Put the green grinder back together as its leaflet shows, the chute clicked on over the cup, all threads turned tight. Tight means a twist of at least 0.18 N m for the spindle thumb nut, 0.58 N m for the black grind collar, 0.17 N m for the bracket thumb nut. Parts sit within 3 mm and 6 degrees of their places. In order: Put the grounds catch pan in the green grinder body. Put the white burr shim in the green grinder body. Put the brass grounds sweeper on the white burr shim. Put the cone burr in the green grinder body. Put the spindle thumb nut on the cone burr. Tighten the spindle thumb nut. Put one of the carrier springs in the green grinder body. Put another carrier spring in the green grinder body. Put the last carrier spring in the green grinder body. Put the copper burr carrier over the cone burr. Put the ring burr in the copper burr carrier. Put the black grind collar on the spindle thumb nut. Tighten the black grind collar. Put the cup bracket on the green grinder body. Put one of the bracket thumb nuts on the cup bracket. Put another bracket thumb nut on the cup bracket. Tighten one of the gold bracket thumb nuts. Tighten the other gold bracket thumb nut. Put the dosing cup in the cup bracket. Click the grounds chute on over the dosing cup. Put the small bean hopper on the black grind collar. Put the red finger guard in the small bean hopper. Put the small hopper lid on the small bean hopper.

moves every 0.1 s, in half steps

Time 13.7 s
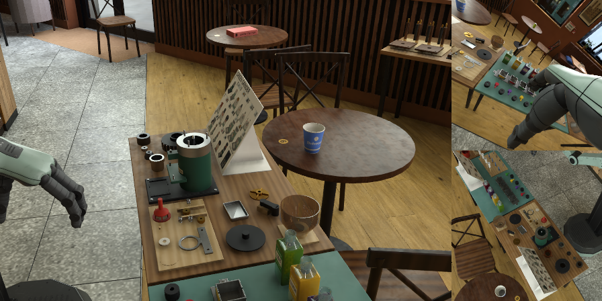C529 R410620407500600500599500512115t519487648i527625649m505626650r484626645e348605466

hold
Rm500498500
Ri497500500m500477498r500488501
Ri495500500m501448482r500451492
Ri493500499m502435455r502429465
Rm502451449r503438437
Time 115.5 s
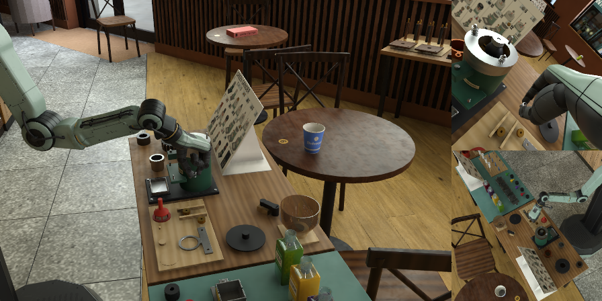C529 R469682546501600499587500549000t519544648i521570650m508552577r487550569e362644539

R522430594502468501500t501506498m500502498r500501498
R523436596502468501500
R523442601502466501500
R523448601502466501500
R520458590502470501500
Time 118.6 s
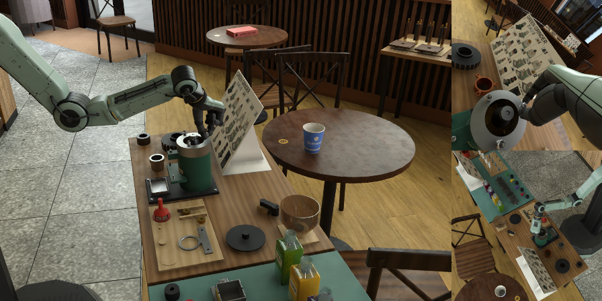C529 R478670583500600500559500581002t519541648i521571650m509554575r487551567e381634549

Rt500494500i499505500m500500501r500500501
Rt500491500i498509500m500500502r500498506
Rt500488500i498512500m500498508r500498509
Rt500488500i499512500m500499505r500498509
Rt500488500i499512500m499499509r500499506
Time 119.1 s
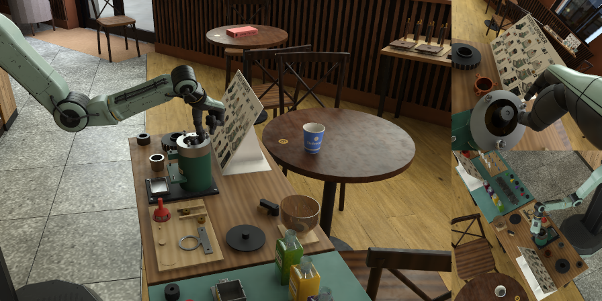C529 R478670583500600500559500581020t519529648i520584650m509553581r487549575e381634549

Rt501488500i500512500m499501505r500500504
Rt500488500i500512500m499500507
Rt500488500i500511500m500500504
Rt500488500i500511500
Rt500490500i500508500
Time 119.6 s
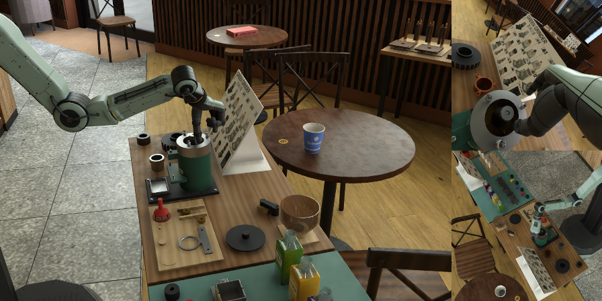C529 R478670583500600500559500581046t519511648i519602650m508553589r487549579e381634549

Ri500505500
hold
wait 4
R500498500
hold
R500488500
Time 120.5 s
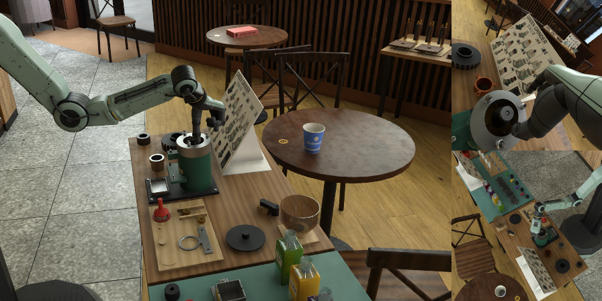C529 R478670583500600500559500581055t519505648i519606650m508553589r487549579e381634549

R500468500
R497458510500512500500
R489464528500532500500
R481476542499546502500
R479486548500554500500
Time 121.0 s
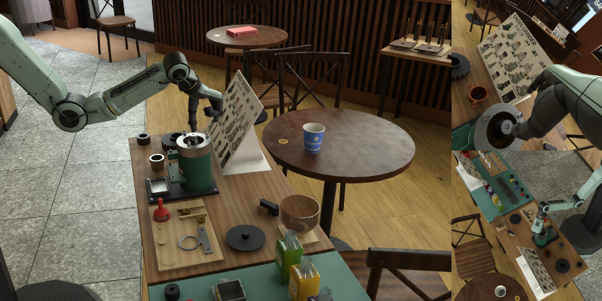C529 R476661588500600500574500567055t519505648i519606650m508553589r487549579e378636552

R481496549500556500500
R479508548500556500500
R481520549500554500500
R479538548500554500500
R479558548500554500500
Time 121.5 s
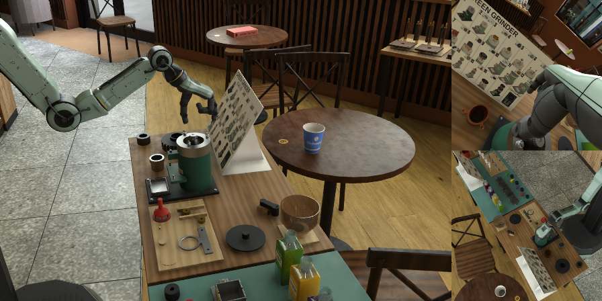C529 R471665601500600501598500519055t519505648i519607650m508553589r487549579e368640561

R479582548498554499500
R482594547498552499500
R482600543500550500500
R483596541500546500500
R485586538500540500500
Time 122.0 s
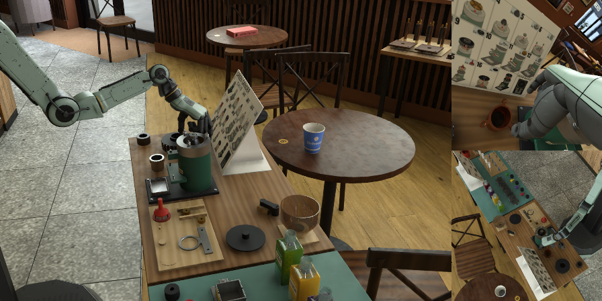C529 R465690614500600500596500471055t519505648i519607650m508553589r487549579e364640571

R488570530500532500500
R494550515500520500500
R497532505
R498514499
hold
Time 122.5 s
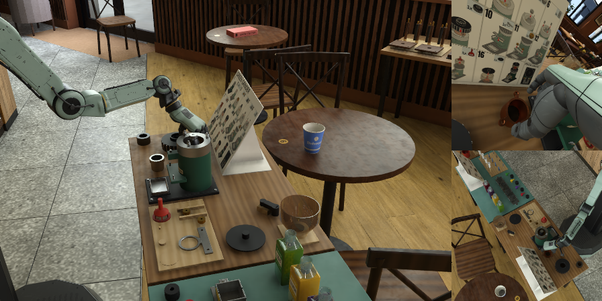C529 R464702618500600500590500456055t519505648i519607650m508553589r487549579e366637576

hold
hold
R500516500
R498532499
R498540499
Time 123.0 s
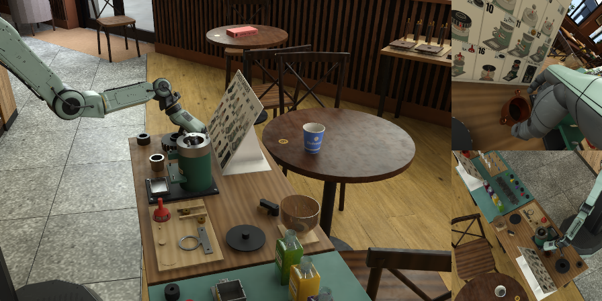C529 R464706618500600500590500456055t519505648i519607650m508553589r487549579e366637576

R497538501
R499530502
R500518500
R500508500
hold
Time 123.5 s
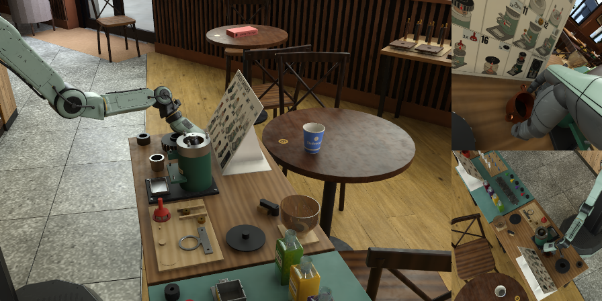C529 R463713618500600500590500456055t519505648i519607650m508553589r487549579e367636576

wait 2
Rt500504500i500498500
Rt500508500i500495500
hold
Rt500506500i500495500
Rt500505500i500495500
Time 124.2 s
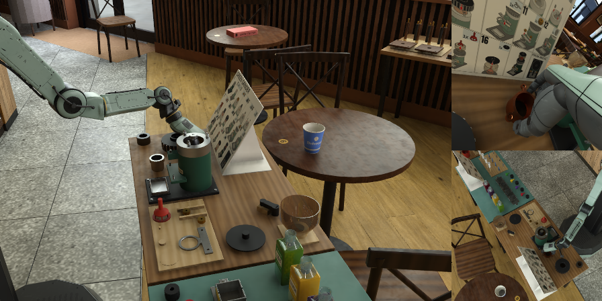C529 R463713618500600500590500456045t519513648i519602650m508553589r487549579e367636576

Rt500505500i500495500
Rt500499500i500495500
Rt501500500i500499500
Rt501512499i501488499m500500498r500500499
Rt502526497i503476497m500500496r500500496
R500498500t502535494i504467494
R500488500m500500496r500500496
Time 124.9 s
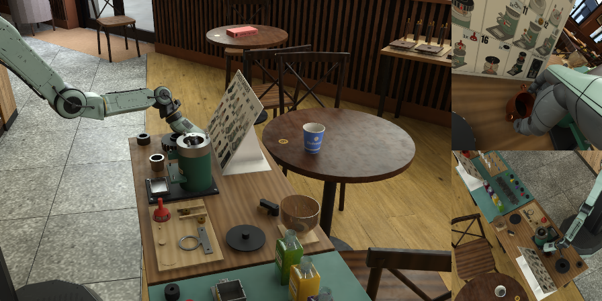C529 R463713618500600500590500456039t519516648i520596650m508553586r487549576e367636576

R500470500t503536493i504466493m500500496r500500497
R500440500m500500496r500500497
R501412498498500499500m500500496r500500497
R500388496m500500496r500501497
R500372496
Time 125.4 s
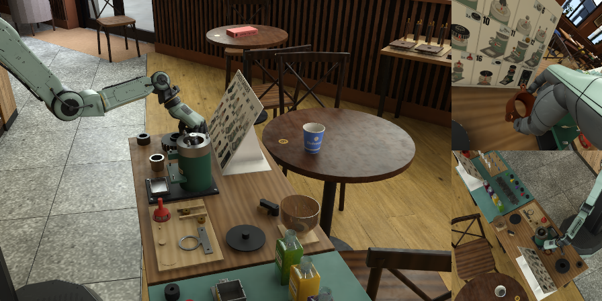C529 R463695617501600500590499456039t519516649i520596650m508553580r487549571e365638575

R502368489m500500497r500501497
R502370480499498502500m500501497
R505380459499494502500
R506396434500490500500r499501498
R507432403499486502500
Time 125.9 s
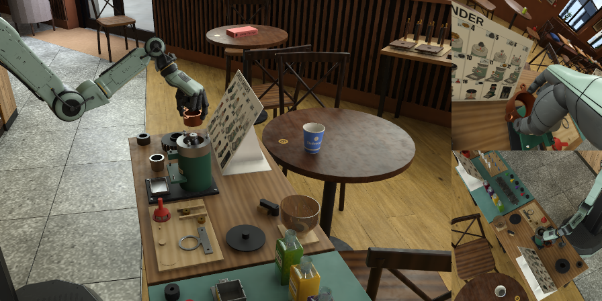C529 R464662608501600500592499460039t520516649i520596650m508554576r487550568e367638572

R510464381501484503500
R510480379502484501500
R509486397500486500500
R505500436498492499500
R501514475
